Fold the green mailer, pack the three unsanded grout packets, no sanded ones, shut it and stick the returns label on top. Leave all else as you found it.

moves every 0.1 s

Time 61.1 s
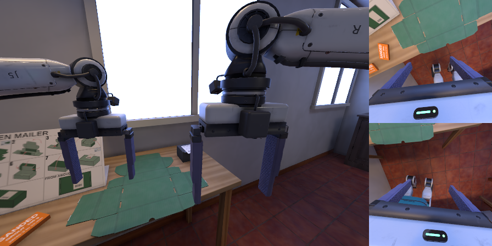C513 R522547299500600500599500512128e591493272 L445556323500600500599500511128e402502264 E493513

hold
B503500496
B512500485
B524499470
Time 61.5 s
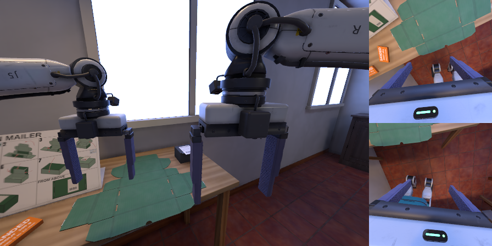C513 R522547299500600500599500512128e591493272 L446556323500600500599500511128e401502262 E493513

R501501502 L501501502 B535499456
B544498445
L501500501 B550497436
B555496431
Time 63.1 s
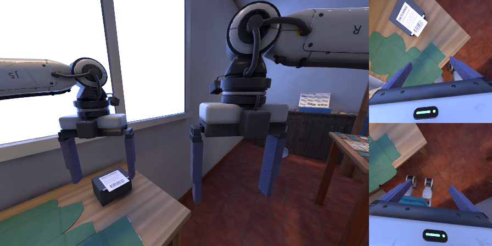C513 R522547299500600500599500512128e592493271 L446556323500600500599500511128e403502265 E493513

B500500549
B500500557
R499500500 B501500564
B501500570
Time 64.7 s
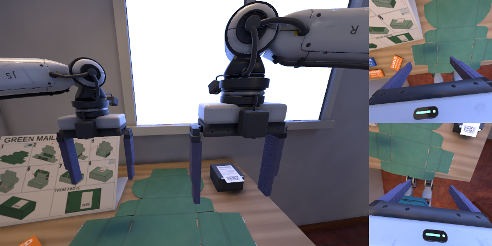C513 R522547299500600500599500512128e592493272 L445556323500600500599500511128e402502264 E493513

L501500501 B500500508
R501500500 L501500501
hold
hold
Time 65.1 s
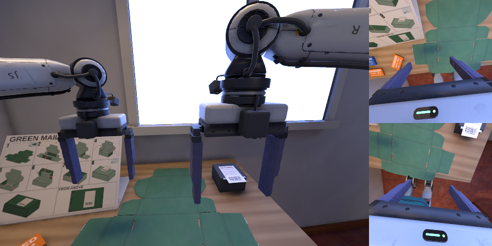C513 R522547299500600500599500512128e591493272 L445556323500600500599500511128e402502264 E493513

hold
R500498500 L500498500
R500492500e500492500 L500492500e500492500
R500484500e500483500 L500484500e500483500
R500478500e500478500 L500478500e500478500
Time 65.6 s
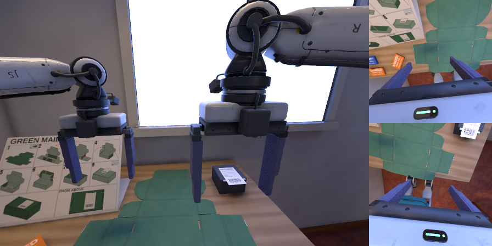C513 R522547299500600500599500511128e591493272 L445556323500600500599500512128e402502264 E493513

R500475500e499478500 L500474500e501478500
R500475500e499479500 L500475500e501478500
R500477500e499479500 L500478499e501479500
R500480500e500480500 L500481500e500480500
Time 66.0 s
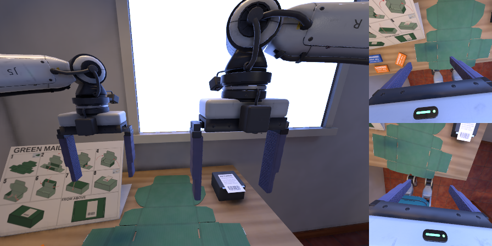C513 R522545299500600500599500512128e591493272 L445555323500600500599500512128e402502264 E493513

R500486500e501481501 L500485500e498481500
R500494500e502488501 Le498488500
hold
hold
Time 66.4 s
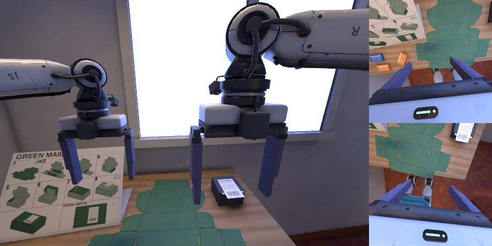C513 R522548299500600500599500512128e592493272 L445557323500600500599500511128e401502264 E493513

hold
hold
E501502
E508519
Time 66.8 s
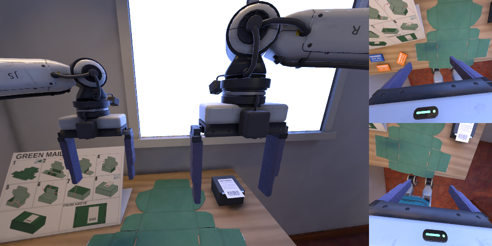C513 R522547299500600500599500511128e592493272 L445556323500600500599500511128e402502264 E493514

E522548
E536581
E546602
E546604
